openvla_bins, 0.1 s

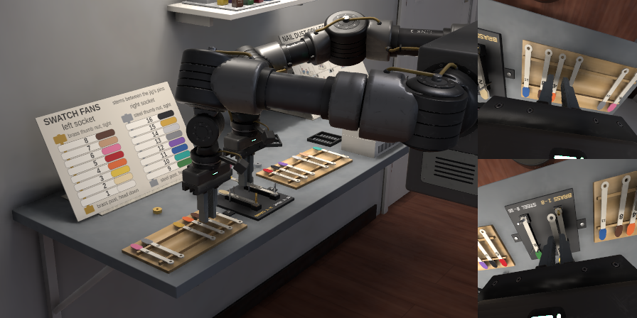R 15 49 1680, 0 93 37, -63 29 -72, 9. L -70 124 1551, 0 93 38, -62 30 -72, 16. Base. Camera 743, 0 -93 -37

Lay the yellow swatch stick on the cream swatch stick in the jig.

127 130 127 128 128 128 1 127 130 129 128 128 128 37 128 128 128
